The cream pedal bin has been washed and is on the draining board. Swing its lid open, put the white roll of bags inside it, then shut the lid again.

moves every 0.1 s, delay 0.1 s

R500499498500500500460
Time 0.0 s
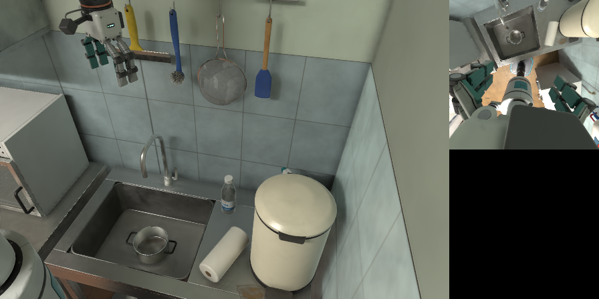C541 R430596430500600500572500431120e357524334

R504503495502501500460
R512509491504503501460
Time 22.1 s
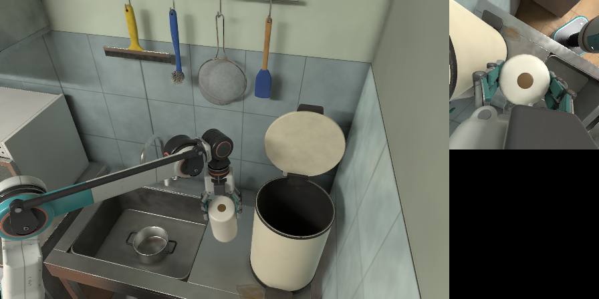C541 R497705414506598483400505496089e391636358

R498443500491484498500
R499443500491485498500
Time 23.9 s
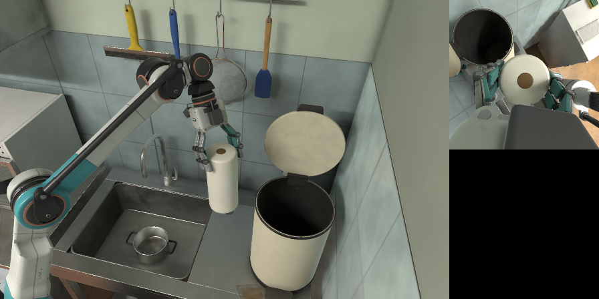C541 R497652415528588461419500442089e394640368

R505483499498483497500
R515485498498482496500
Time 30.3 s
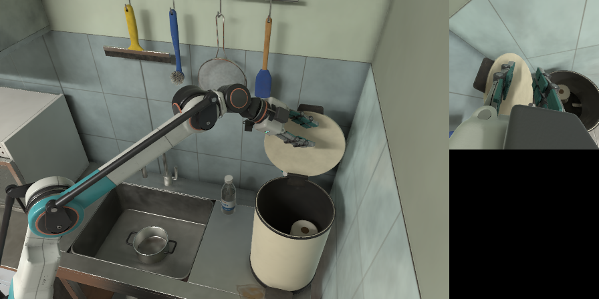C541 R556639432585551514477560423048e403642364

R495470519508503490500
R496480513505502493500
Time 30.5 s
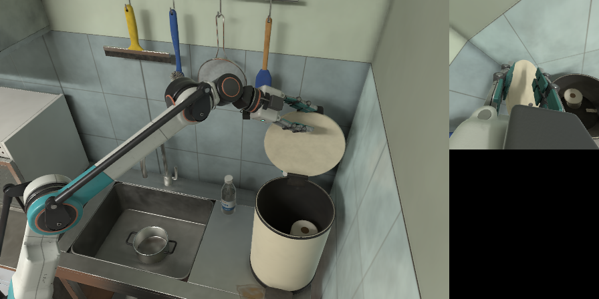C541 R554630437590541515481567428048e402643366

R498488506503501496500
R499495501501500498500
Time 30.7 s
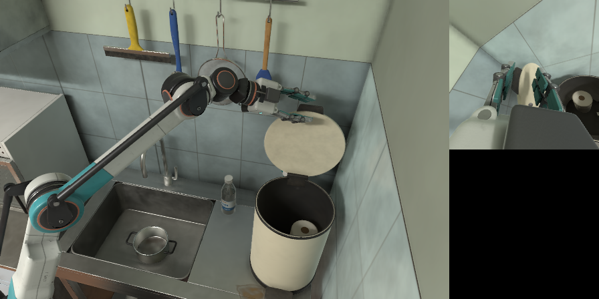C541 R554626441592536515483571432048e402643367

hold
hold
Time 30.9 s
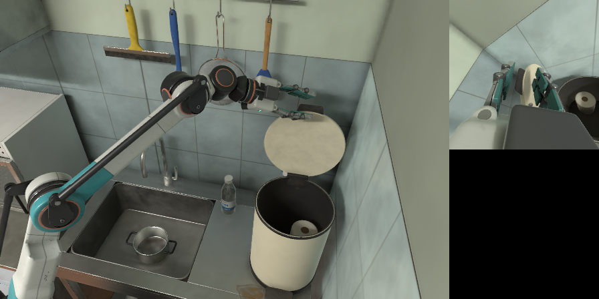C541 R554625441592535515484572432048e402643368

hold
hold
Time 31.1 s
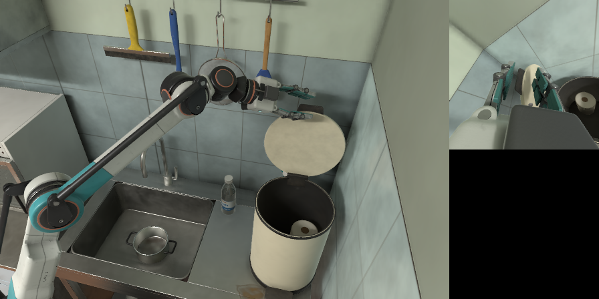C541 R554625441593535515484572432048e402643367

R500499498
R500500498
hold
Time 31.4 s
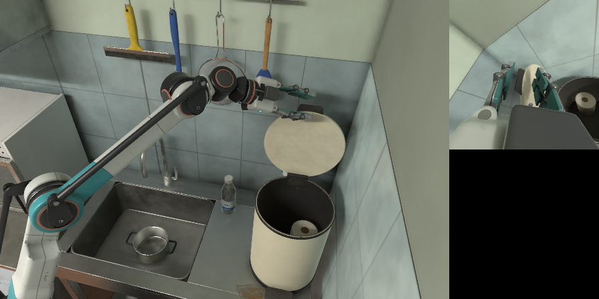C541 R554625441593535515484572432048e402643367

hold
hold
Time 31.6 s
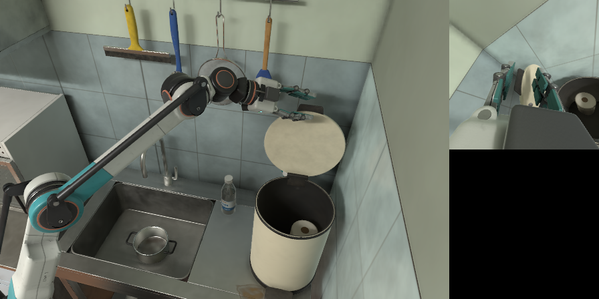C541 R554626441593535515484572432048e402643367

R506503502
R514508505
R518512506
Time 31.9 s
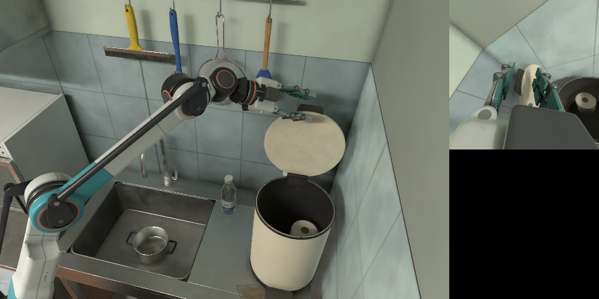C541 R555626441593535515484572432048e403643368

R516512502
R505508484
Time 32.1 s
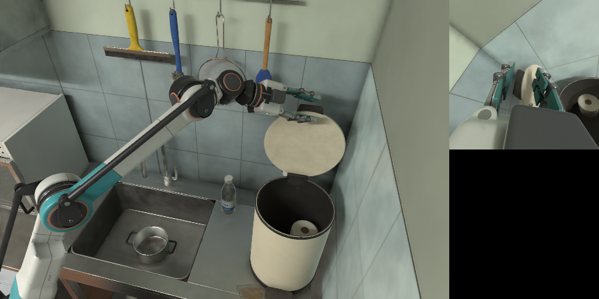C541 R560629443593535515484572432048e407646370

R493504464501500500487
R486504451501498503500
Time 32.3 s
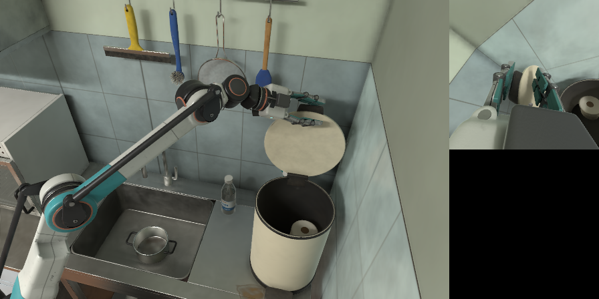C541 R562632441593534515485572432049e406645368

R487508452501495506500
R490511459501492508500
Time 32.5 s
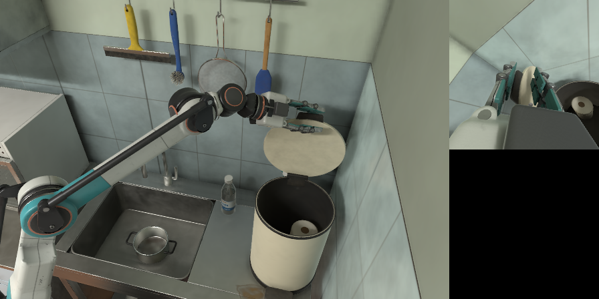C541 R558632430592535517485573433034e399640361

R490510464503491509500
R490510466505490509487
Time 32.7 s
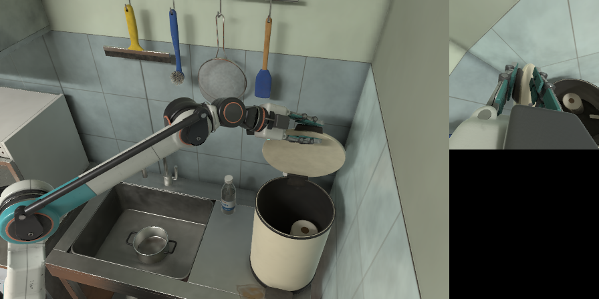C541 R557634421589540523485573433035e395637356

R490512469506490508500
R491515471508490508500
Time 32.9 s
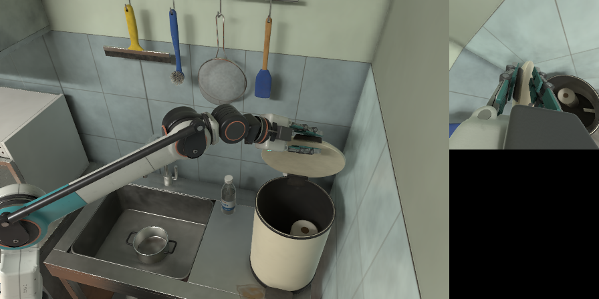C541 R555637413584544531485574435024e392636351

R490517469509489508500
R490520468510487508500
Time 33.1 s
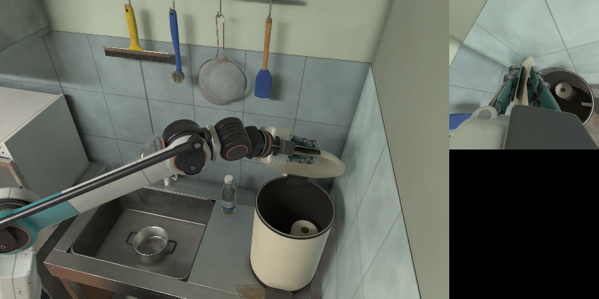C541 R553641407579547540485577438022e389635348

R490524469510487507500
R490527471510486507500
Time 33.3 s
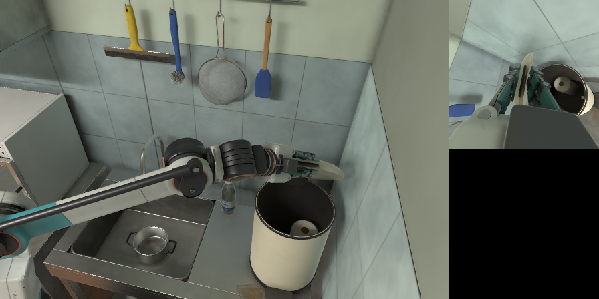C541 R551645400571548551487581443022e388634345

R489530473509486507500
R489533475509486507500
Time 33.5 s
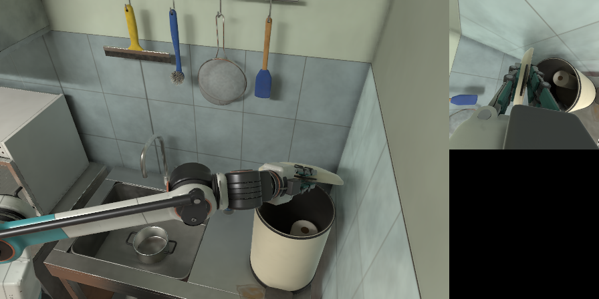C541 R549652394563546562488585448022e389634342

R490536479509485507500
R492538481509485506500
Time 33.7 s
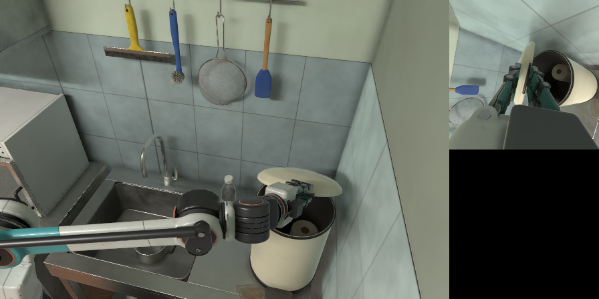C541 R547659388554544571490588453022e391635340

R495540483509485505500
R497541486509485505500
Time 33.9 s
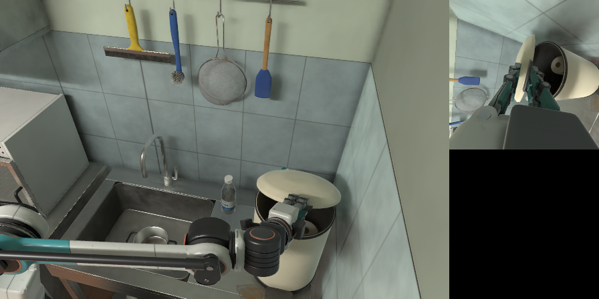C541 R546667384544540580491591459022e397637338

R498542489508486505500
R498541492507488503500
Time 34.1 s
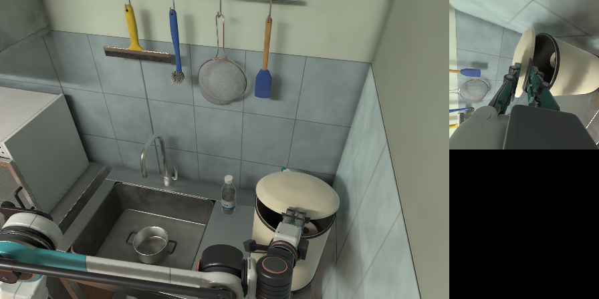C541 R545677380533535587493593465022e404640336

R497536495506493501500
R497529497505497501500
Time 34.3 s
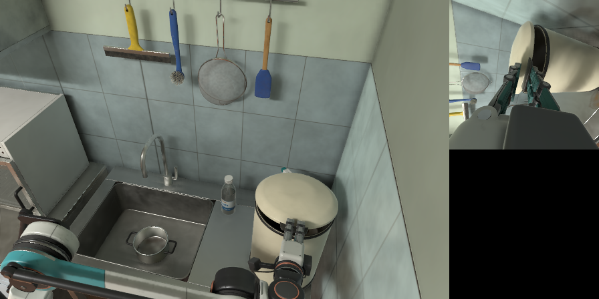C541 R545686378525530592494595470022e411644334

R497521499503499500500
R498515499502500500500
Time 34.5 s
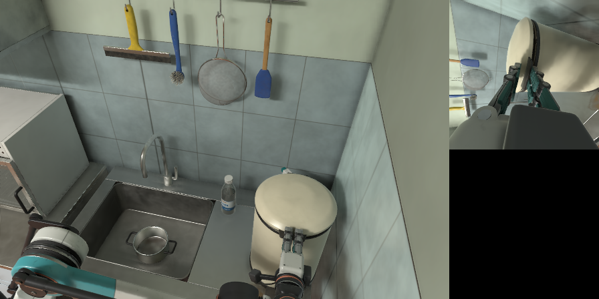C541 R545693377522526594494597475022e415646333

R498507499501500500500
hold
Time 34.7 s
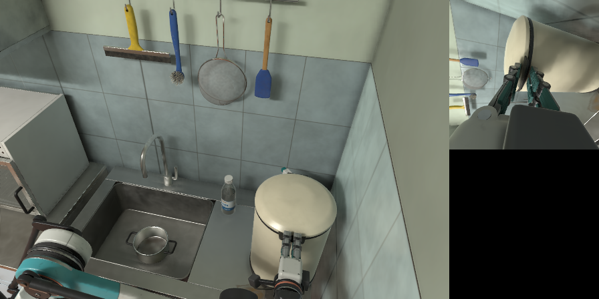C541 R545696377522524594494597477022e416646332

hold
R497494492499500500506
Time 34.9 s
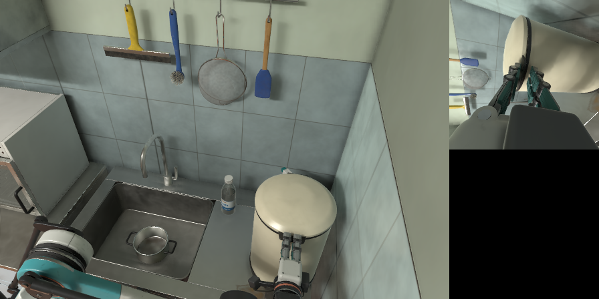C541 R545697377522524595495597477022e416647332

R494489483500500500540
R492481474500500500540
